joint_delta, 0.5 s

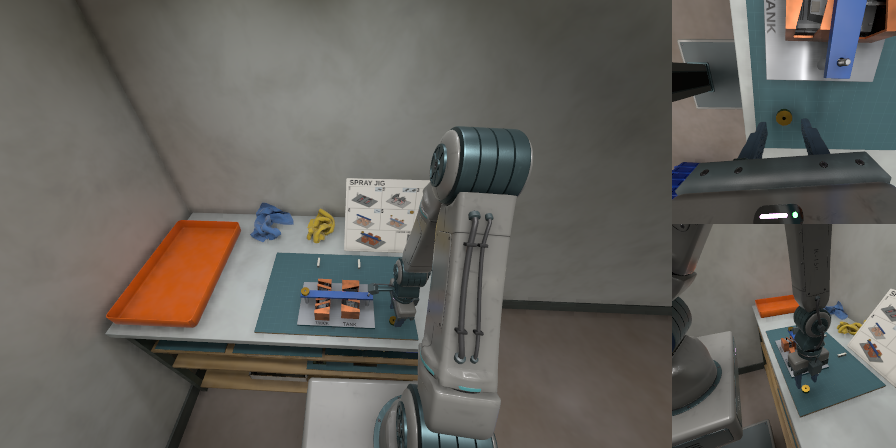R joints 5 33 1 140 -5 7 -95, 376 -23 862, 0 0 -100, 100 9 0, 48. Torso joints 578. Base. Camera 6 153 1594, 73 2 -69, 3 -100 0

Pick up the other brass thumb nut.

R494540494494499465507500 B500500500
